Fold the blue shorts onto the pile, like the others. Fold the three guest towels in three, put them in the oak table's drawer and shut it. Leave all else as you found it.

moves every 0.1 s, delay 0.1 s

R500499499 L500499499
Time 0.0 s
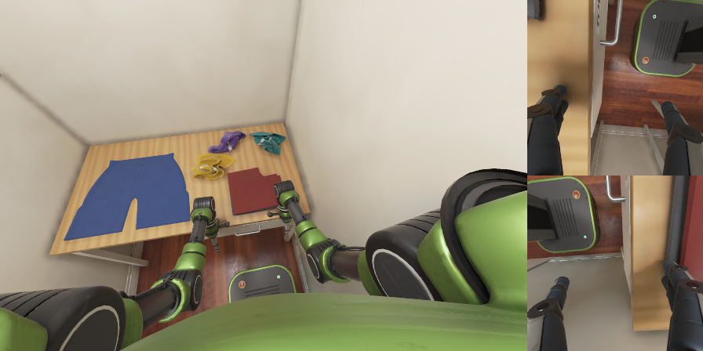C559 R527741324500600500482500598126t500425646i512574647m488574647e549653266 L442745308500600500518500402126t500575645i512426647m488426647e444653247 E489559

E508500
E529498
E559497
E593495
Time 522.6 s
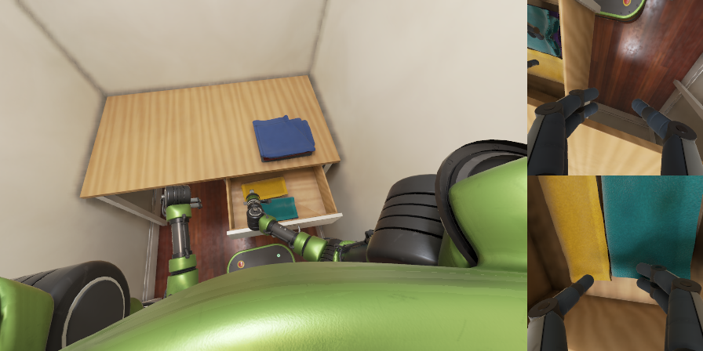C564 R488742327496596527515528405059t500461645i512538647m488538646e557652253 L421707311514596523407520470046t500532645i512469647m488469647e448651219 E488564

R501513499
R501513499
R500512500
R500511500
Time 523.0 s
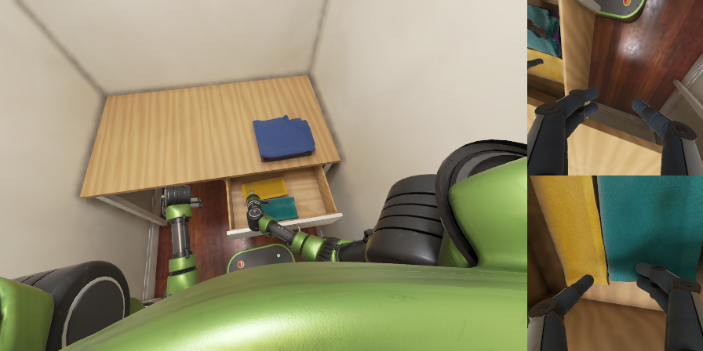C564 R489746327495596527515528405059t500461645i512538647m488538646e555652255 L421707311514596523407520470046t500532645i512469647m488469646e448651219 E488564

R500509500
R501507499
R500504499
hold
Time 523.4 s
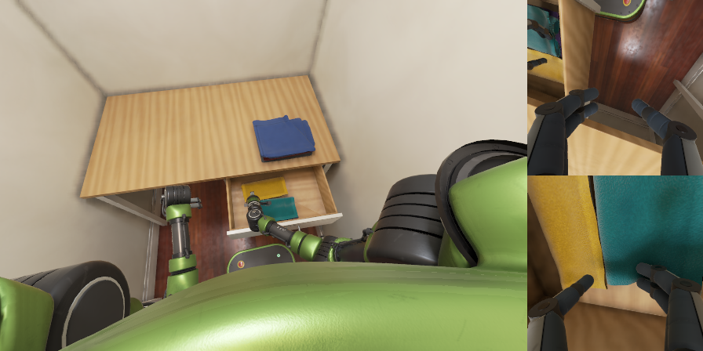C564 R489748327495596527516528405059t500461645i512538647m488538646e554652255 L421707311514596523407520470046t500532645i512469647m488469646e448651219 E488564

R500501499
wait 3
R501500500i500501500
R501501500
R501503500
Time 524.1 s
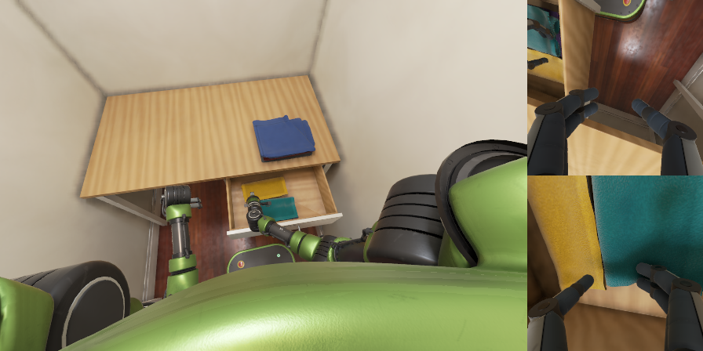C564 R488749327496596527516527405059t500461645i512538647m488538646e554652256 L421707311514596523407520470046t500532645i512469647m488469646e448651219 E488564

R500505499
R500505499
R500504499
R501503499
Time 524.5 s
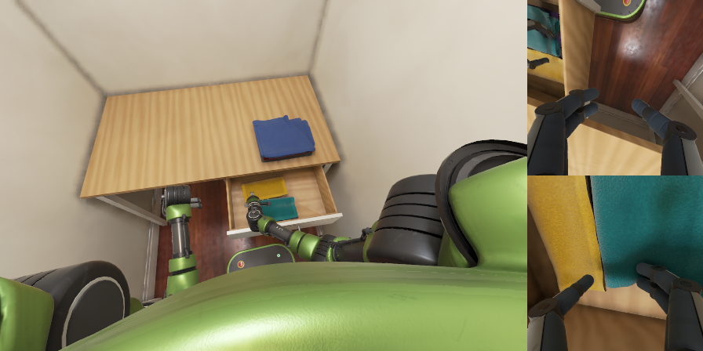C564 R488750327495596527515528405059t500461645i512538647m488538646e553652256 L421707311514596523407520470046t500532645i512469647m488469646e448651220 E488564

hold
hold
Ri500502500m500502501
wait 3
Ri500503500
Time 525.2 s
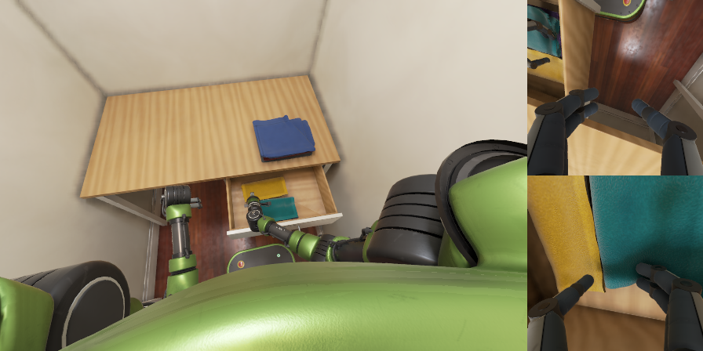C564 R488751327495596527516527405059t500461645i512538646m488537647e553652257 L421707311514596523407520470046t500532645i512469647m488469646e448651220 E488564

R501500499
R501499499
R501496499i500503501m500502500
R501493499
R501488499m500502500
R501484499i500501500m500502500
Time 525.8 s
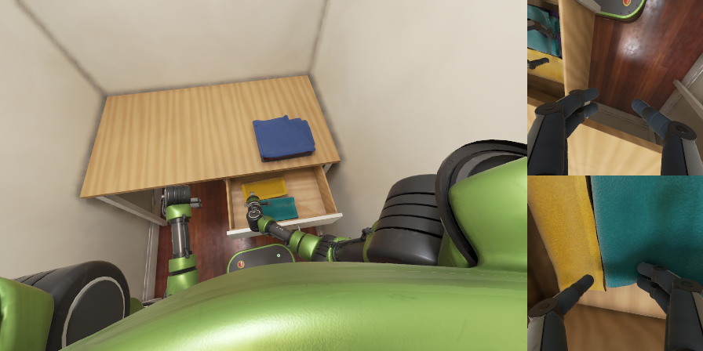C564 R489749327496596527516527405061t500461645i512540647m488539647e554652256 L421707311514596523407520470046t500532645i512469647m488469646e448651219 E488564

R500480499
R500478498i500499500m500499500
R501478498i500498500
R501480499
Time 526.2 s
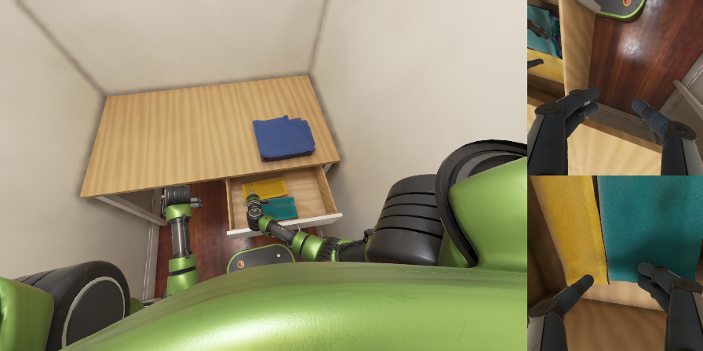C564 R489744327496596527516528405061t500461645i512540647m488539647e556652254 L421707311514596523407520470046t500532645i512469647m488469646e448651219 E488564

R501484499
R500488499
R500492499
hold
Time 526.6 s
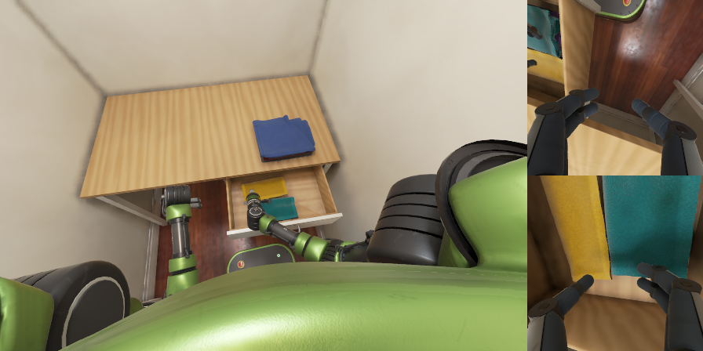C564 R488739326495596527516528405060t500461645i512538647m488538647e559652252 L421707311514596523407520470046t500532645i512469647m488469646e448651220 E488564

hold
hold
R501496500
R501491499
R501483499
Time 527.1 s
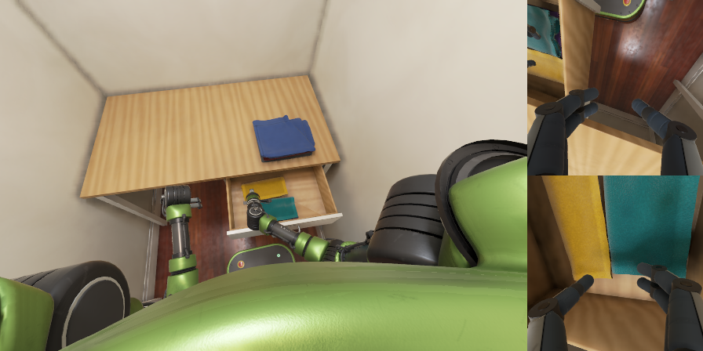C564 R489738326495596527515528405060t500461645i512538647m488538647e559652252 L421707311514596523407520470046t500532645i512469647m488469646e448651219 E488564

R501475498
R502465497501500500500
R504458496502500500500
R510453490507500501500
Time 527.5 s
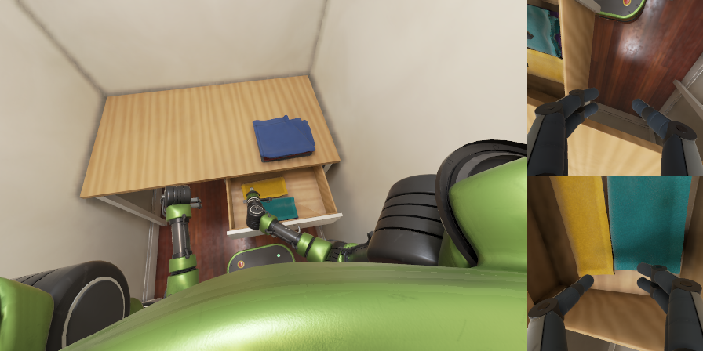C564 R489731326496596527516528405060t500461645i512538647m488538647e562652251 L421707311514596523407520470046t500532645i512469647m488469647e448651219 E488564

R517453484512500502500
R523461478516500503500
R528471475519500503500
R531482474521500504500
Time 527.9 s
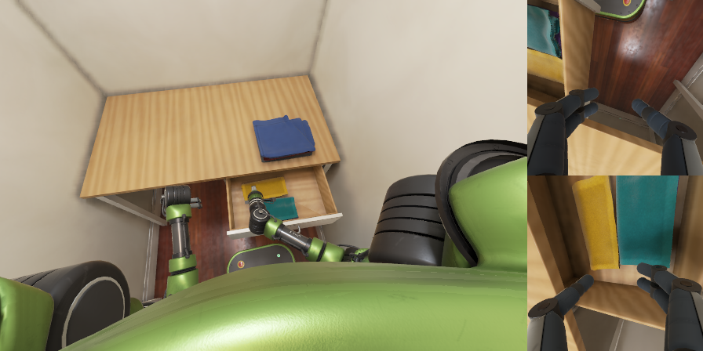C564 R494716322494592539515539409060t500461645i512538647m488538647e576649245 L421707311514596523407521470046t500532645i512469647m488469646e448651220 E488564

R533490473522500504500
R531495476520500504500
R527497479517499503500
R520498485513499502500
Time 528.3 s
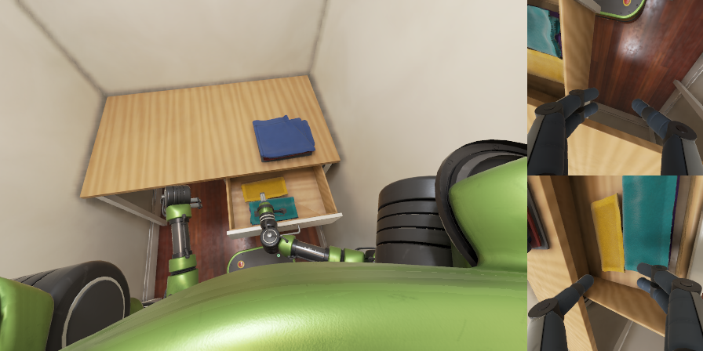C564 R504712314491581558513559420060t500461645i512538647m488538647e589645248 L420707311514596523407520470046t500532645i512469647m488469646e448651220 E488564

R514499490509499501500
R508499494505500501500
hold
hold
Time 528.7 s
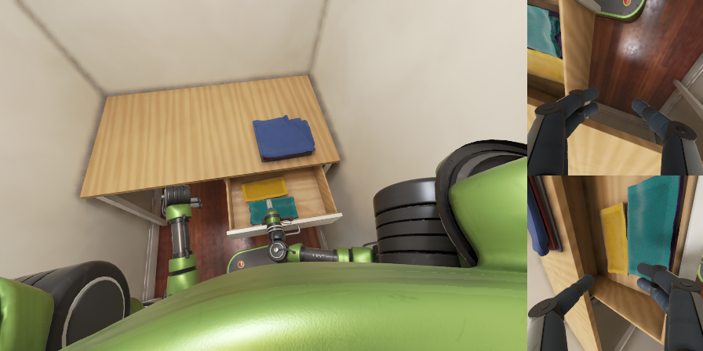C564 R508712311489574566512567427060t500461645i512538647m488538647e593643251 L420707311514596523407520470046t500532645i512469647m488469646e448651220 E488564

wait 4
R500501499
hold
hold
hold
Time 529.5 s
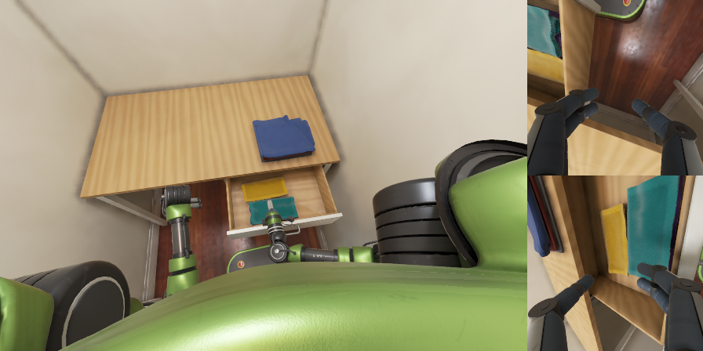C564 R508712311489574566512567427060t500461645i512538647m488538647e593643251 L420707311514596523407520470046t500532645i512469647m488469647e448651220 E488564

B499500500
B492497500
B479491500
R502499498 B465485501
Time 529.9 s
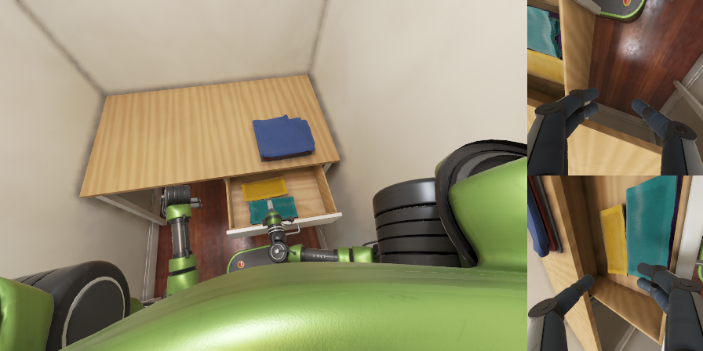C564 R509712310489575566512566426060t500461645i512538647m488538647e594643249 L421708310514596522407521470046t500532645i512469647m488469646e450651217 E488564

B454481501
B447479501
B445478501
B450479501
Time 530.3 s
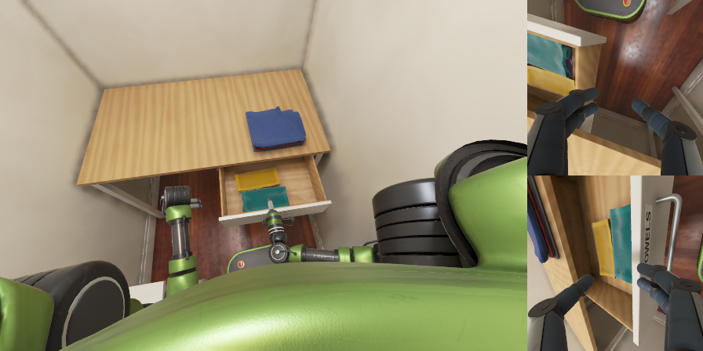C564 R508712311489574566512567427060t500461645i512538647m488538647e592643252 L420707311514596523407520470046t500532645i512469647m488469647e447651220 E488564

B459483501
L498502504500500500500 B472489500
B487495500
hold
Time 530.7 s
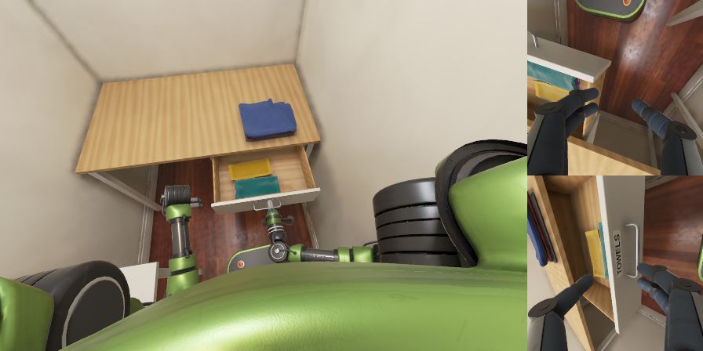C563 R507712312489574566512567427060t500461645i512538647m488538647e591643253 L420707313513596523407520470046t500532645i512469647m488469647e446651222 E488564

hold
hold
hold
hold
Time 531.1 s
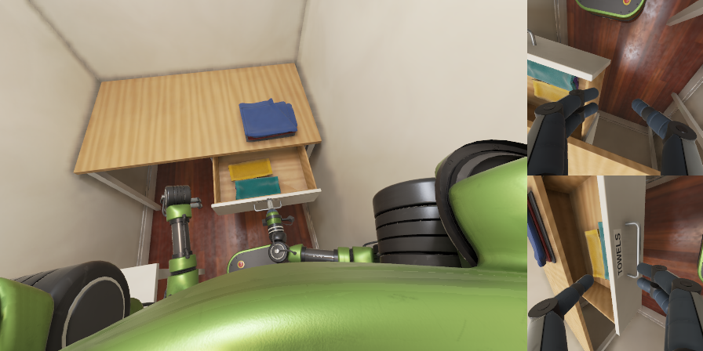C564 R509712310489575566512567426060t500461645i512538647m488538647e593643250 L421708311514596523407520470046t500532645i512469647m488469646e449651218 E488564

B500500500
R500503499e500504500 L500503499e500504500
R499511501e500512500 L499512501e500511501
R499521501e499520500 L499522501e500520500
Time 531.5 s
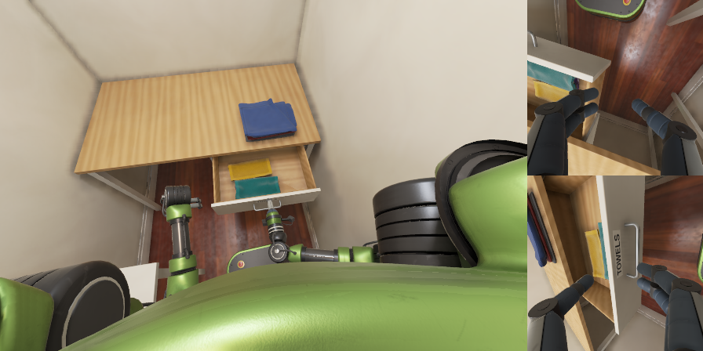C564 R508712311489574566512567427060t500461645i512538647m488538647e592643251 L420707311514596523407520470046t500532645i512469647m488469646e448651220 E488564

R500529500e499526500 L500529500e500525500
R500533499e498529500 L500532499e500528500
R500531499e499529500 L501531499e500529500
R500526499e501528500 L500526499e500529500
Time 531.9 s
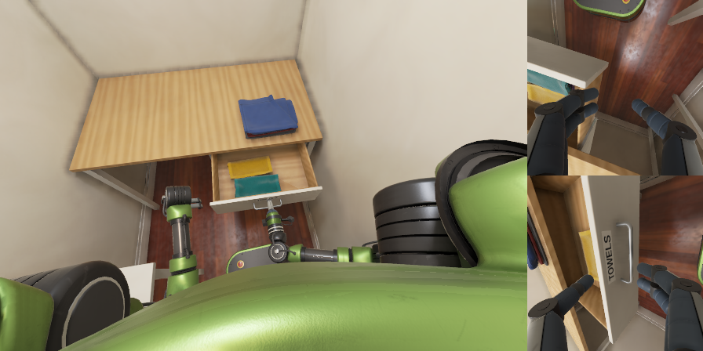C564 R508714311489574566512567427060t500461645i512538647m488538647e592642251 L421709311514596523407520470046t500532645i512469647m488469647e448650219 E488564

R500516499e503522500 L500516500e500523500
hold
L500502499
hold
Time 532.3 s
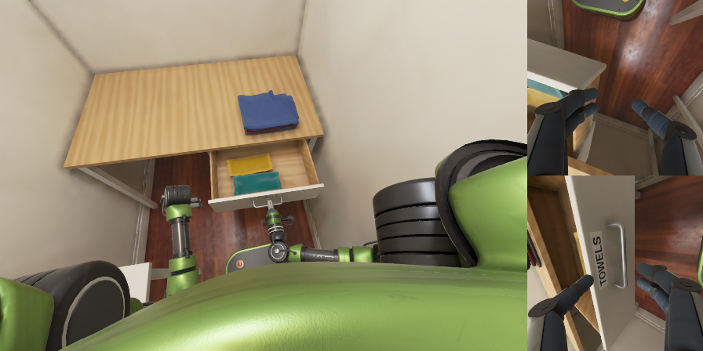C564 R508712311489574566512567427060t500461645i512538647m488538647e593643251 L421707311514596523407520470046t500532645i512469647m488469647e448651219 E488564

hold
R500501500t500507500i500493500m500493500
R500503500t500512500i500488500m500488500
R501505500t500512500i500488500m500488500
R501507500t500508500
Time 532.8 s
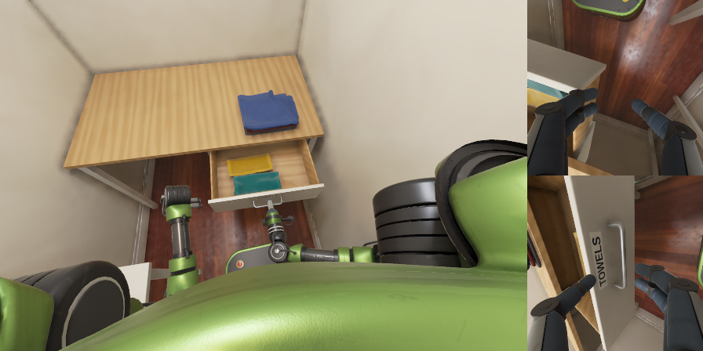C564 R508712311489574566512567427049t500467645i512533647m488533647e593643251 L421707311514596523407520470046t500532645i512469647m488469646e448651219 E488564

R502510500t500504499i500496499m500496499
R502512500t500503500i500496500m500496500
R502514501t500503499i500497499m500497499
R502514501t500507498i500494498m500494498
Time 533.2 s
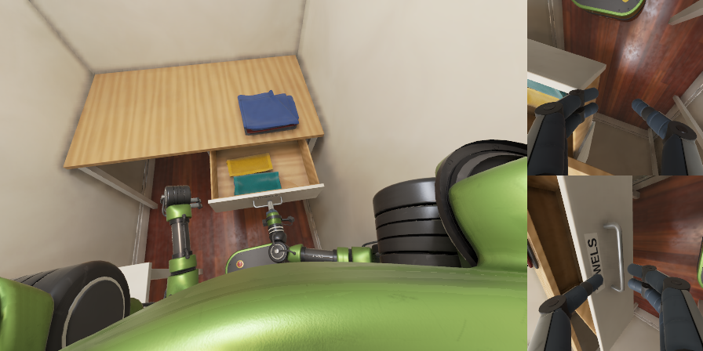C564 R509715311489574566512567427033t500475645i512525647m488525647e592644251 L421707311514596523407520470046t500532645i512469647m488469646e448651219 E488564

R501514502500501500500t500501500i500499500m500499500
R500513502t500504500i500496500m500496500
R500513503t500498502i500500501m500500501
R500512505t500503500i500498500m500498500
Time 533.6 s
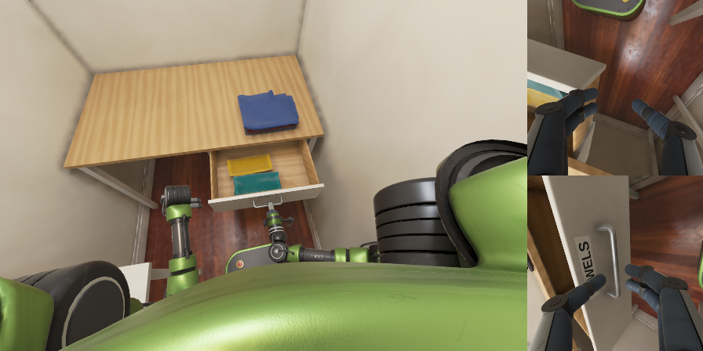C564 R509720312489574566512567427026t500479644i512521646m488521646e590645251 L421707311514596523407520470046t500532645i512469647m488469646e448651219 E488564

R500512507t500498501i500501501m500501501
R499511509
R498511510i500501500m500501500
R498510511
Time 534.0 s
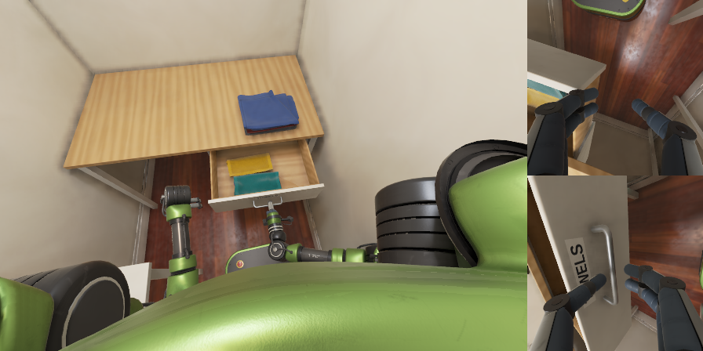C564 R509724314489574566511567427026t500478646i512521647m488521647e586646248 L421707311514596523407520470046t500532645i512469647m488469646e448651219 E488564

R498509510
R498507509
R498505507
R499503505
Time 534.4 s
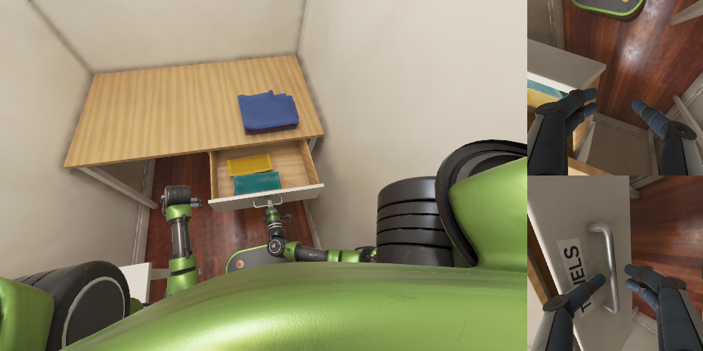C564 R508727318490574566511567427026t500478646i512521646m488521646e583647247 L421707311514596523407520470046t500532645i512469647m488469647e448651219 E488564

hold
hold
hold
hold
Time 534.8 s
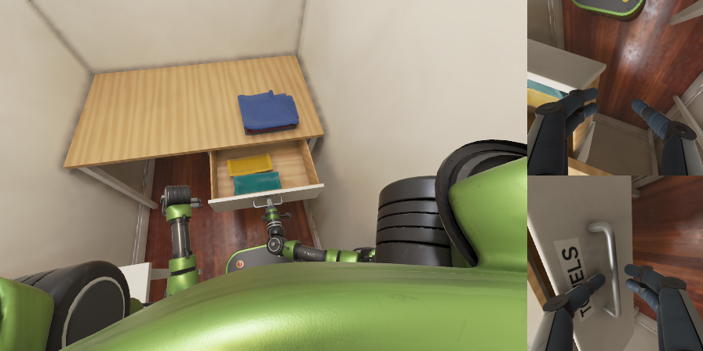C564 R508727319489574566511567427027t500478646i512521646m488521646e582647246 L421707311514596523407520470046t500532645i512469647m488469646e448651219 E488564

Rt500505500i500496500m500495500
hold
Rt500505500i500496500
Rt500505500i500496500m500495500
Rt500505500i500496500m500495500
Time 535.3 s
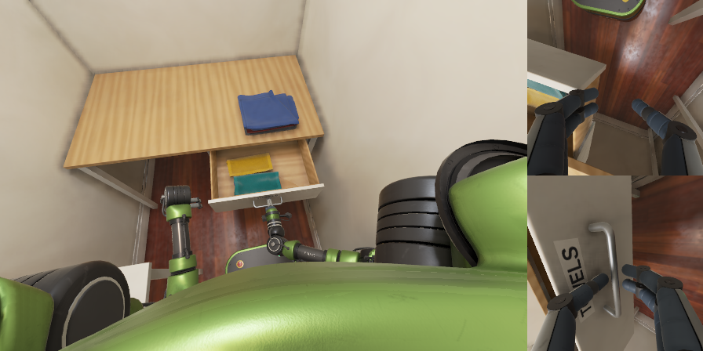C564 R508727319489574566511567427016t500483646i512517646m488516646e582647246 L421707311514596523407520470046t500532645i512469647m488469646e448651219 E488564

Rt500505500i500496500
Rt500505500i500495500m500495500
Rt500501500i500496500m500495500
Ri500495500m500495500
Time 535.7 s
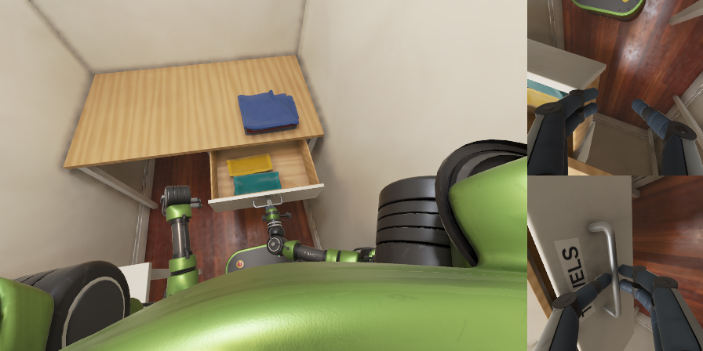C564 R508727319489574566511567427007t500487646i512512647m488511647e582647246 L421707311514596523407520470046t500532645i512469647m488469647e448651219 E488564

Ri500495500m500500499
Rt500502499i500499500m500499499
Rt500511495i500495497m500492497
Rt500519491i500488494m500485494
Rt500524487i500483491m500481491
hold
